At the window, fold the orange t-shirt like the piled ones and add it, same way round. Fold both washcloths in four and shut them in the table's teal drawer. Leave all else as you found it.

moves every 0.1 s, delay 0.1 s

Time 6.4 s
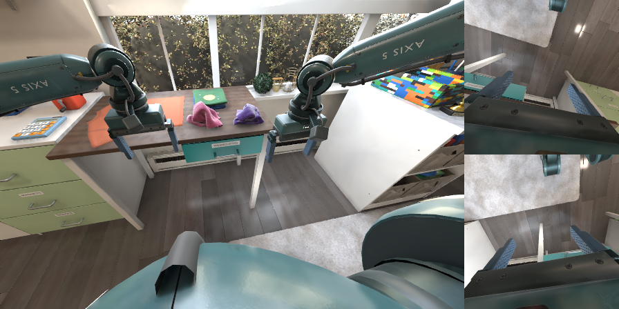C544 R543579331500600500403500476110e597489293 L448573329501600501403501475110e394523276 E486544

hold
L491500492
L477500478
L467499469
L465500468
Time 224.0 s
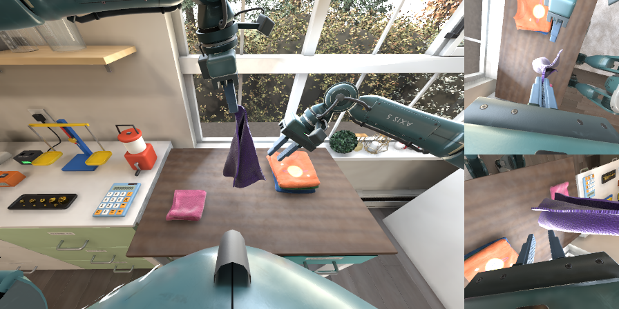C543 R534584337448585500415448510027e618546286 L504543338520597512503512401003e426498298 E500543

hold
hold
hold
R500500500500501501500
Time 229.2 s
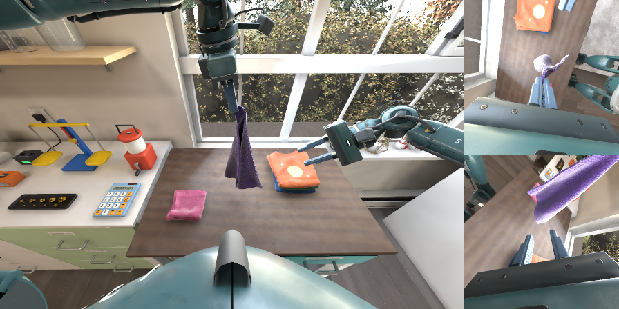C543 R554582335422562510453432556034e632548262 L504543338520597512503512401003e426498298 E500543

hold
hold
hold
hold
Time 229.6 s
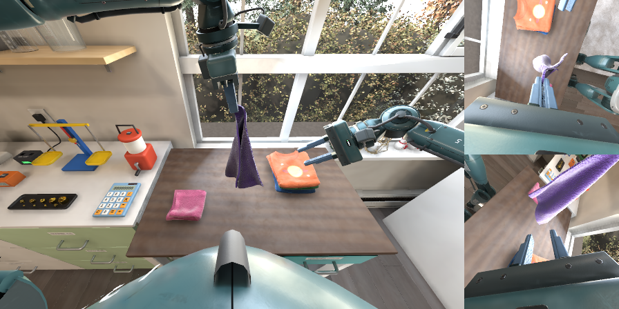C543 R554582335422562510453432556034e632548262 L504543338520597512503512401003e426498298 E500543

hold
hold
hold
hold
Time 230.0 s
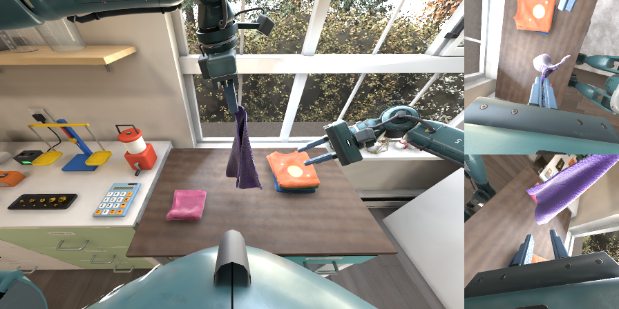C543 R554582335422562510453432556034e632548262 L504543338520597512503512401003e426498298 E500543

hold
hold
hold
hold
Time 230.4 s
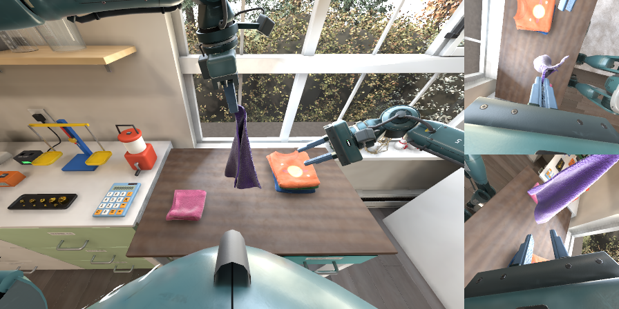C543 R554582335422562510453432556034e632548262 L504543338520597512503512401003e426498298 E500543

hold
hold
hold
hold
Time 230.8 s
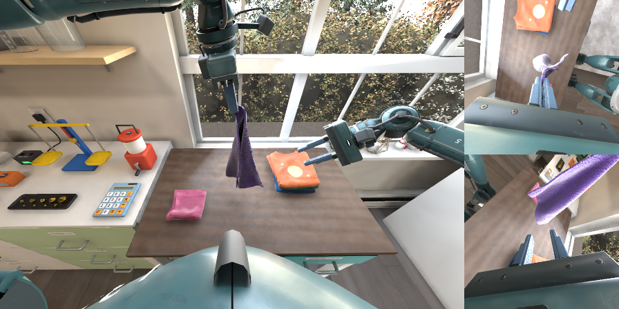C543 R554582335422562510453432556034e632548262 L504543338520597512503512401003e426498298 E500543

hold
hold
hold
hold
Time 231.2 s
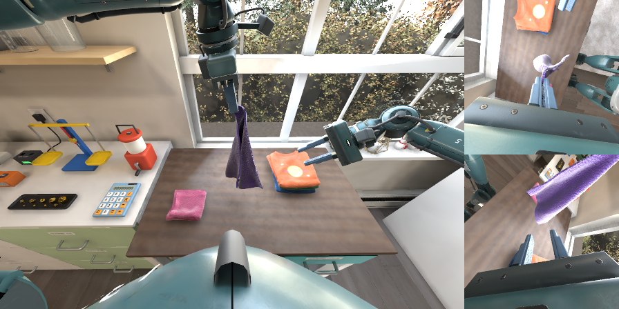C543 R554582335422562510453432556034e632548262 L504543338520597512503512401003e426498298 E500543

hold
hold
hold
hold
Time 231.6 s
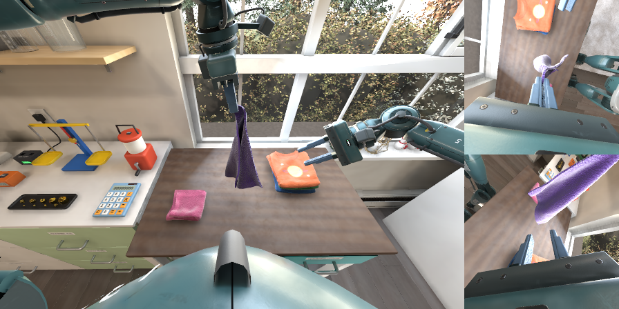C543 R554582335422562510453432556034e632548262 L504543338520597512503512401003e426498298 E500543

hold
hold
hold
hold
